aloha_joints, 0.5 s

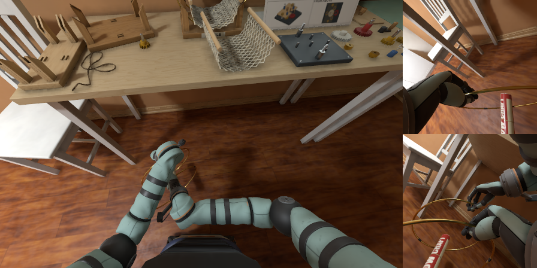R joints 58 12 -80 88 -3 -74 114, 452 139 439, 21 28 -94, 92 28 29, 0, tips 11 48 99, 17 35 102, 3 38 104. L joints 38 1 -13 93 12 -126 132, 540 177 450, -1 -8 -100, -34 -94 7, 0, tips 10 -43 102, 18 -40 104, 3 -44 106. Torso joints 31. Base. Head 0 32. Camera 320 1 1072, 50 0 -86, 0 -100 0
[0.665, 0.023, -0.220, 1.622, 0.216, -2.197, 2.300, 0.00, 0.010, -0.043, 0.102, 0.018, -0.040, 0.104, 0.003, -0.044, 0.106, 1.019, 0.212, -1.395, 1.533, -0.057, -1.291, 1.996, 0.00, 0.011, 0.048, 0.099, 0.017, 0.035, 0.102, 0.003, 0.038, 0.104, 0.031, 0.000, 0.000, 0.000, 0.000, 0.559]

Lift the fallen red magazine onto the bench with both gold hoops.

[0.659, 0.026, -0.224, 1.604, 0.209, -2.175, 2.299, 0.00, 0.009, -0.052, 0.098, 0.017, -0.035, 0.102, 0.004, -0.037, 0.103, 1.015, 0.208, -1.400, 1.515, -0.057, -1.275, 2.002, 0.00, 0.016, 0.060, 0.092, 0.016, 0.025, 0.097, 0.004, 0.031, 0.100, 0.038, 0.000, 0.000, 0.000, 0.002, 0.561]
